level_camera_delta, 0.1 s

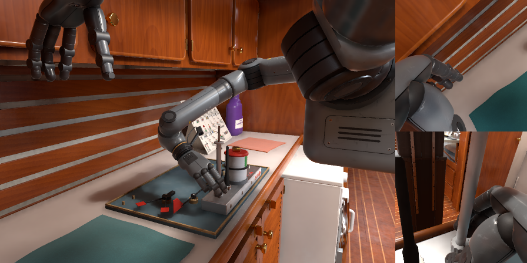R 57 322 764, 54 84 0, 26 -16 -95, 32, tips 17 22 123, 26 71 124, 6 71 125, -13 40 66. L -182 -7 446, 0 100 0, 87 0 -50, 96, tips 17 13 122, 29 -106 123, 6 -107 125, -18 -107 121. Base. Camera 390, 0 20 98, 100 1 0

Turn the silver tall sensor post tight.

R500500499500485503501t500500500i500501500m500500500r500500500 L500500500 B500500500
